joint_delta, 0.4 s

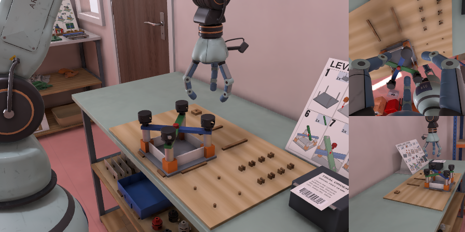R joints 16 13 104 3 53 139, 430 -127 213, 1 0 -100, -92 -38 -1, 73, tips 0 -45 146, 39 21 146, -38 23 147. Torso joints 244. Base. Camera -223 -582 517, 67 60 -42, 66 -75 -3

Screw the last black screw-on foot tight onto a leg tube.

R501487469498547502501t500500500i500501500m499500500 B500500500
